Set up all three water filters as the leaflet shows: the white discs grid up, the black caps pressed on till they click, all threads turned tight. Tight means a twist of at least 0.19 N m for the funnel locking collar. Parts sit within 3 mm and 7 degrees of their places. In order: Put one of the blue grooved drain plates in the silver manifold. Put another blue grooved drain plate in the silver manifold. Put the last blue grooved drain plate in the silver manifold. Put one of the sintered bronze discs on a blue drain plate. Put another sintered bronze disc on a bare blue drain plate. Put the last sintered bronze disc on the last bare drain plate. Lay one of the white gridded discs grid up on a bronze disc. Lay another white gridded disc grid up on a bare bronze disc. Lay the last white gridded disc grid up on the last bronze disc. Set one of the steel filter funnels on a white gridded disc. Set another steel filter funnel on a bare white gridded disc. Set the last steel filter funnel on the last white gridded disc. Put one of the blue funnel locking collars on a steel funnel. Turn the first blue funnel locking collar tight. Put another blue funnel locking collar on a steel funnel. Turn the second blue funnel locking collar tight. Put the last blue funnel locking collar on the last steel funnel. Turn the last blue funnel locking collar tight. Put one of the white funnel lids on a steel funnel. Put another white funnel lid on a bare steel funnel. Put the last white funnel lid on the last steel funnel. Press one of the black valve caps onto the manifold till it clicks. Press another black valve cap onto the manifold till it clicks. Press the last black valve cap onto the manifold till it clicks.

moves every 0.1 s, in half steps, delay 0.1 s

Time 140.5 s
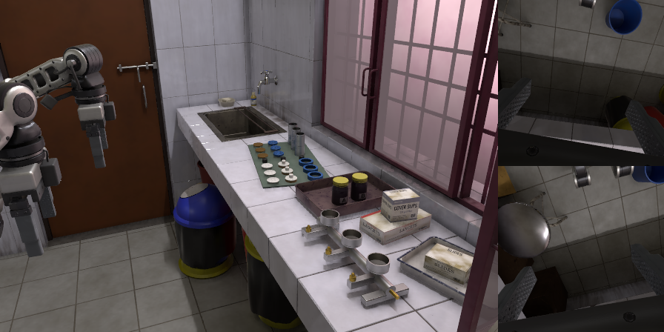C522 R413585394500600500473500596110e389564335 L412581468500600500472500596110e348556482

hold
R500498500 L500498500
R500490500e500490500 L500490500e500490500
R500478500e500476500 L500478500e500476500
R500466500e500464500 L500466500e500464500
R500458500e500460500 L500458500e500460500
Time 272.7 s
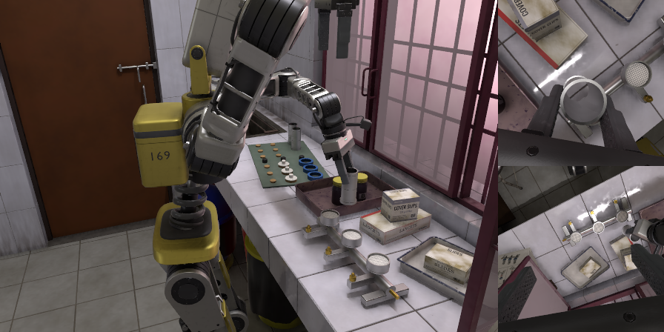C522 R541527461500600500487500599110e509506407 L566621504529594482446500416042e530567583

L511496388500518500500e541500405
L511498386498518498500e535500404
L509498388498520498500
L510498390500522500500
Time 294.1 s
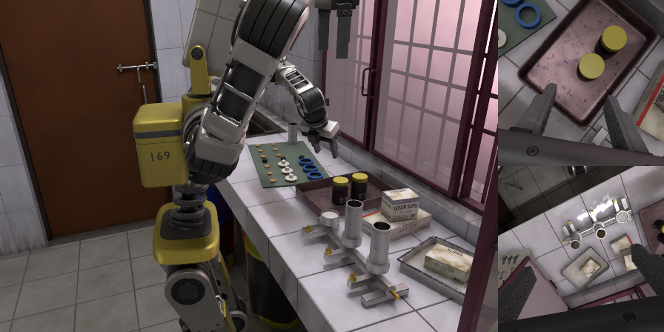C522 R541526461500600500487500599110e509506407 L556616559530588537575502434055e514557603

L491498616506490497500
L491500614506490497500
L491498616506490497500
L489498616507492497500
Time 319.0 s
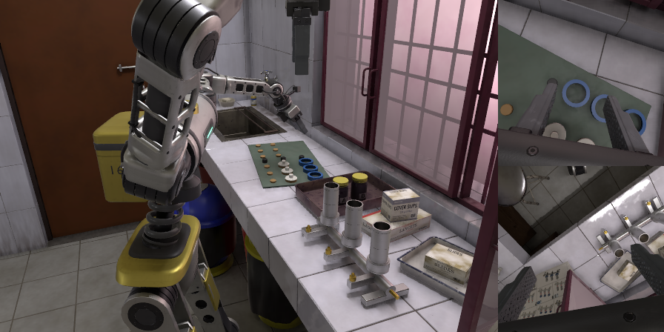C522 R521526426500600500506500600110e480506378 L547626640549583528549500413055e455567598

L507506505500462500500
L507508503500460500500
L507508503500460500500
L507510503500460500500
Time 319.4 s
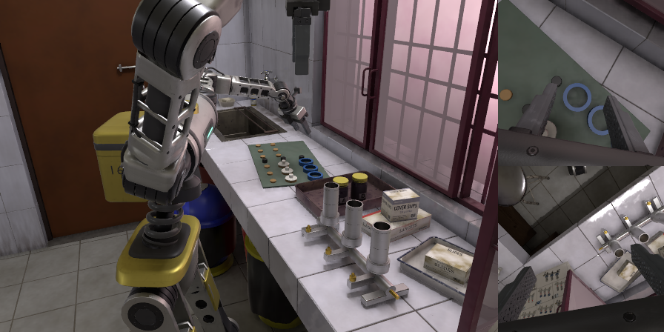C522 R521526426500600500506500600110e480506378 L548628640541583539569500427055e460567598

L505512505500460500500
L505512503500460500500
L504514501500462500514
L504518501500464500500
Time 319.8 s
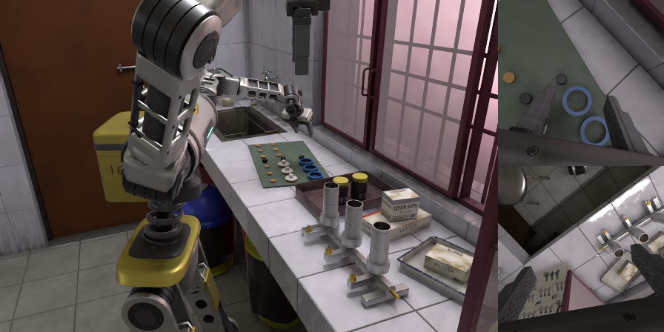C522 R521526426500600500506500600110e480506378 L550630641528583549587500450055e467568598

L505528503500466500500
L508558500500478500500
L510584500
L508578499
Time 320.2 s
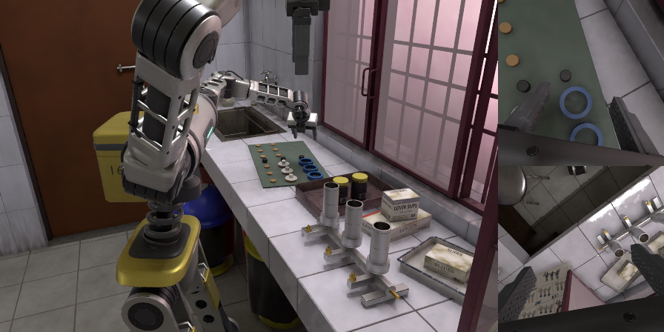C522 R521526425500600500506500600110e480506378 L551640641518583553595500468069e476571597

L502554500
L500526498
hold
hold
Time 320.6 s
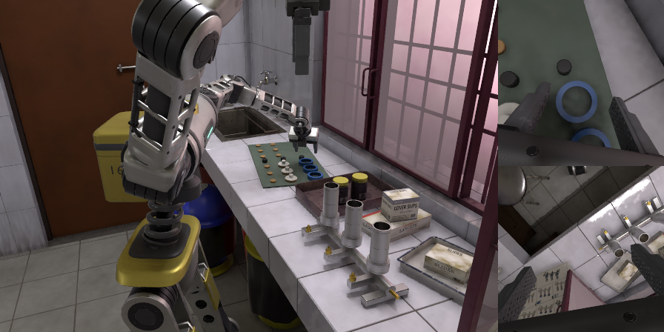C522 R521526426500600500506500600110e480506378 L552649641518583554595500468069e479573596

L500500500
L500502500
L500514500
L500528498
L500542498
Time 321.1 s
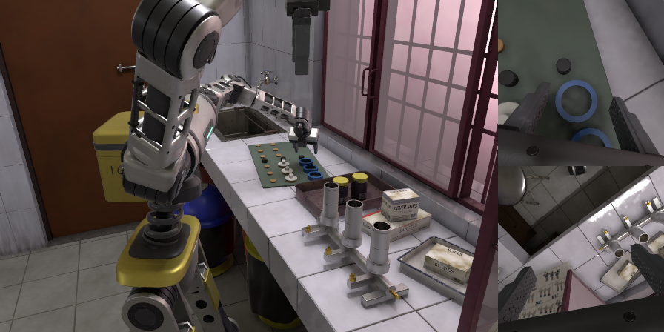C522 R521526425500600500506500600110e480506378 L552651641518583553595500468069e480573596

L500550498
L498546498
L500532498
L500514498e512500498
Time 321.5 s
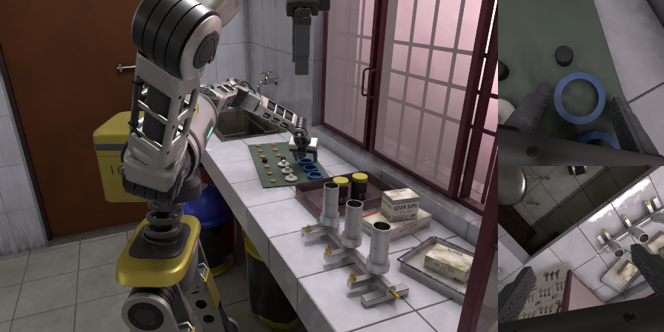C522 R521526426500600500506500600110e480506378 L552661641518583553595500468069e484577595

L500504498
hold
hold
L498500500500500500479
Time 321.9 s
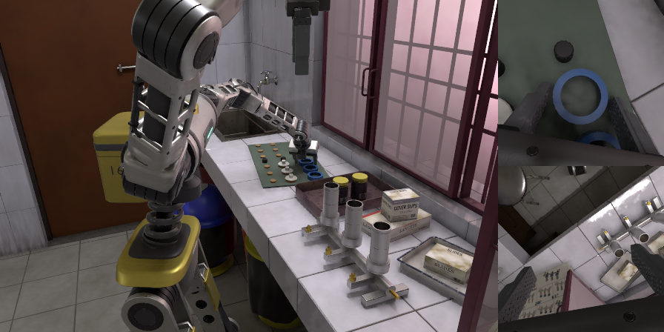C522 R521526425500600500506500600110e480506378 L552662640518583553595500468069e484576595

hold
L500500500
hold
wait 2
L500482500
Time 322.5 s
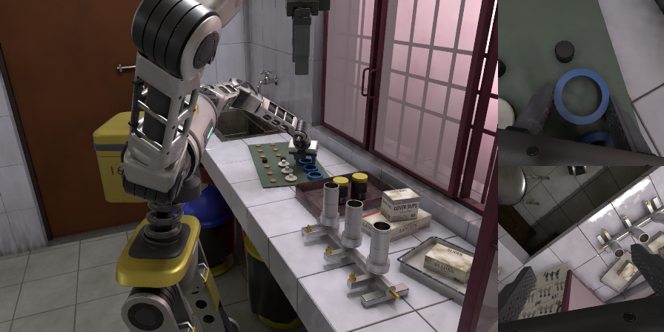C522 R521526426500600500506500600110e480506378 L551662641518583553595500468059e484576595

L500460500
L500430500
L502410500
L500398500
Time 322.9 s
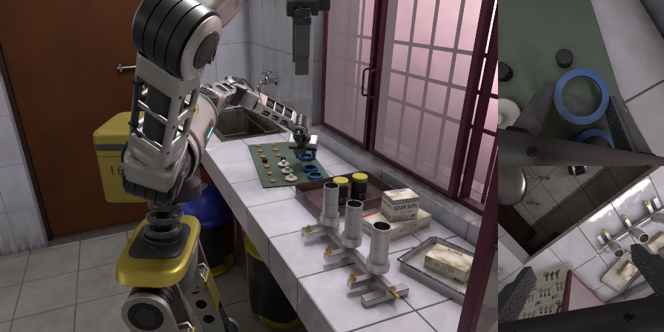C522 R521526426500600500506500600110e480506378 L551651641518582554595500468059e478572597

L500394500
L500392492
L502394479
L506406456
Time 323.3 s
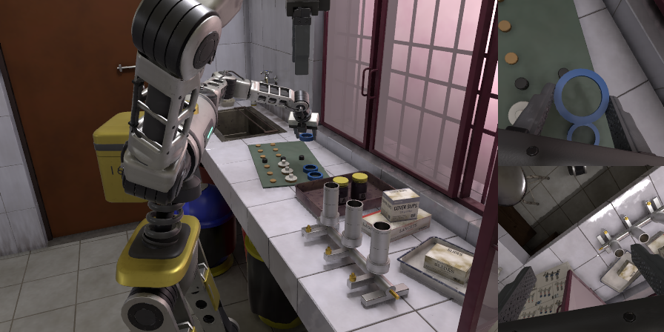C522 R521526426500600500506500600110e480506378 L552628639518583553595500468059e471569598

L508424433
L510448413500504500500
L512470400500508500500
L512488392
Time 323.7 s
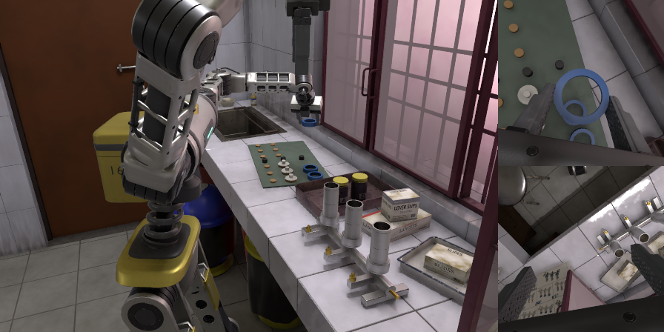C522 R521526426500600500506500600110e480506378 L553614624520582553594500466059e471568598

L512500390500504502500
L513504388500506502500
L513504388498506500500
L512502390498506500500e549498491
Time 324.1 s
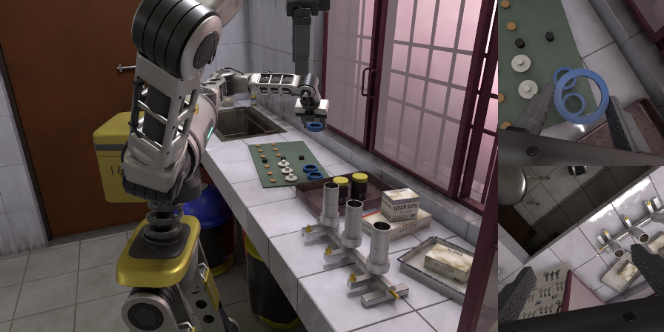C522 R521526426500600500506500600110e480506378 L556613601521582553593500462059e478568597

Re499498496 L512502390e556496485
L514502390500504500500e568498481
L514502390500506500500e571500476
L512500390498506500500
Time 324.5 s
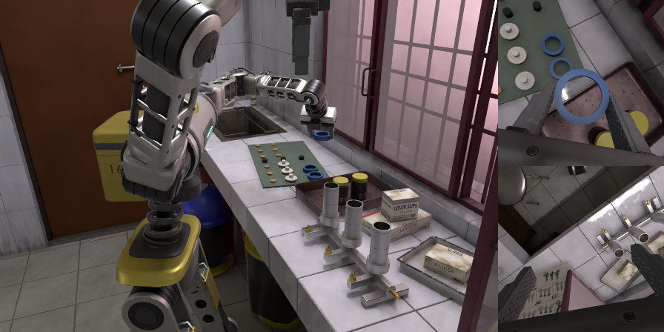C522 R521527425500600500506500600110e480506377 L559613577523582552591500459059e491568593

L510500390498504500500
L510500390500504500500
L512502390500506500500
Re500500500 L512502390500506500500e578482439
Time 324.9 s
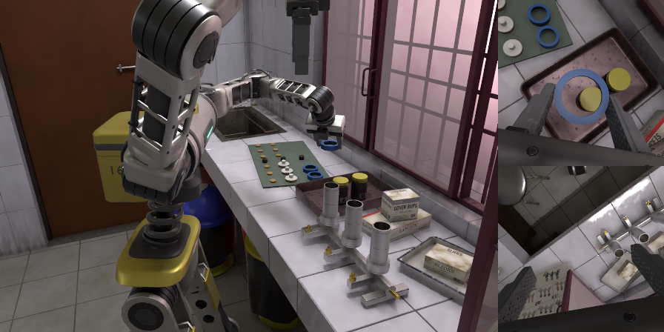C522 R521526426500600500506500600110e480506378 L561613554525582551590500456059e508569583

L512500390498506500500e573460433
L512498390500506500500e571450422
L512500390e565446412
L512500390500504500500e557444404
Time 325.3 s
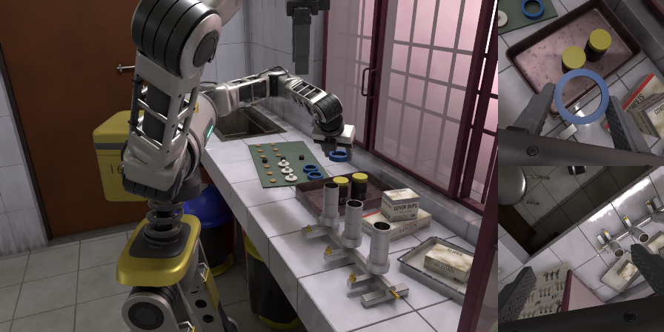C522 R521527426500600500506500600110e480506378 L564613530527582550588500452059e523559566

L512498390498506500500e546446400
L510500390498506500500e538454397
L510500392498506500500e531468394
L512500392500506500500e525486398
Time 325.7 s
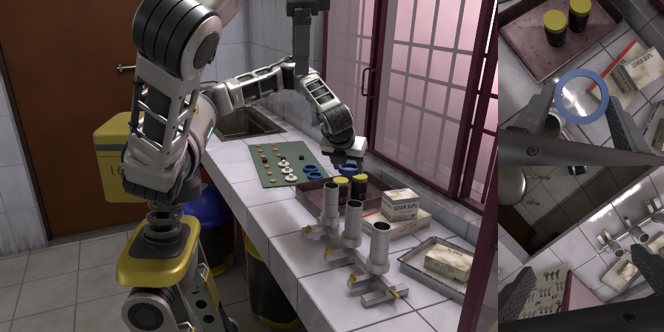C522 R521526426500600500506500600110e480506378 L566613507529582549586500449059e532549544

L512500390500506500500
L512500390498506500500
L512500390498506500500
L510502390500506498500
